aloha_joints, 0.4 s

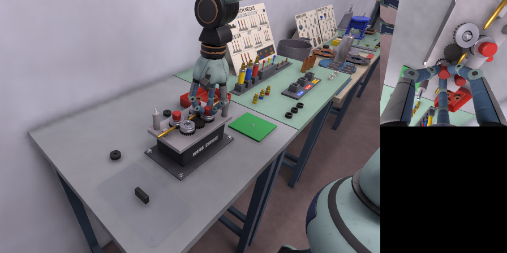R joints -5 15 118 -1 41 6, 405 40 126, 0 0 -100, 100 -1 0, 17, tips 0 -16 145, 15 8 145, -15 7 145. Torso joints 292. Base. Camera 68 484 467, 54 -60 -59, -73 -68 3
[-0.094, 0.254, 2.054, -0.012, 0.713, 0.110, 0.12, 0.000, -0.016, 0.145, 0.015, 0.008, 0.145, -0.015, 0.007, 0.145, 0.292, 0.000, 0.000, 0.000]

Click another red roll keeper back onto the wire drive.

[-0.095, 0.251, 2.053, -0.011, 0.717, 0.110, 0.17, 0.000, -0.020, 0.145, 0.018, 0.010, 0.145, -0.019, 0.009, 0.145, 0.292, 0.000, 0.000, 0.000]
